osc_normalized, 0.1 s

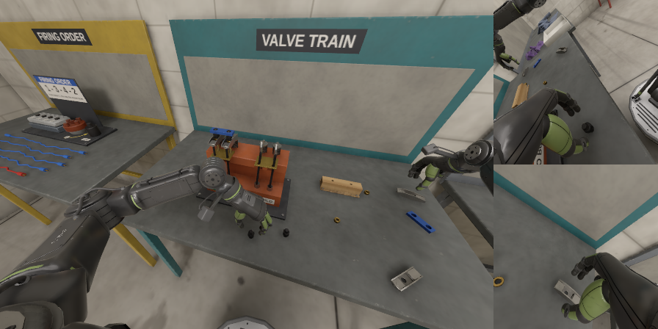R 650 -512 98, 0 1 -100, 97 -23 0, 53, tips 15 13 125, 24 80 125, 6 81 125, -10 40 66, -21 39 60. L 370 56 59, 0 1 -100, 2 100 1, 47, tips 15 -16 125, 23 -78 126, 7 -78 125, -10 -40 66, -22 -39 59. Base. Camera 107 15 535, 75 16 -64, 20 -98 0

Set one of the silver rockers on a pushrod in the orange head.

[0.023, -0.059, -0.041, 0.000, 0.003, -0.052, -0.11, 0.000, 0.000, 0.000, 0.000, 0.000, 0.000, 0.000, 0.000, 0.000, 0.000, 0.000, 0.000, 0.000, 0.000, 0.000, 0.000, 0.000, 0.000, 0.000, 0.000, 0.000, 0.03, 0.000, 0.000, 0.000, 0.000, 0.000, 0.000, 0.000, 0.000, 0.000, 0.000, 0.000, 0.000, 0.000, 0.000, 0.000, 0.000, 0.000, 0.000]
